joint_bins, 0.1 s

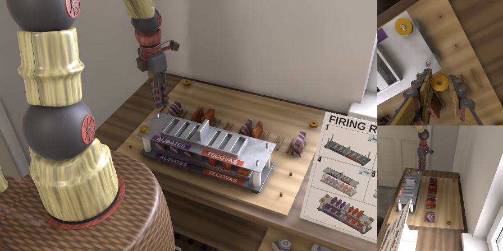R joints -13 18 39 92 0 30 -137, 550 120 160, 1 0 -100, 50 87 0, 27. Torso joints 324. Base. Camera -388 -516 956, 67 38 -63, 44 -90 -8

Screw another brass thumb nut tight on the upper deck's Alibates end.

128 126 129 131 128 127 104 0 128 128 128 128
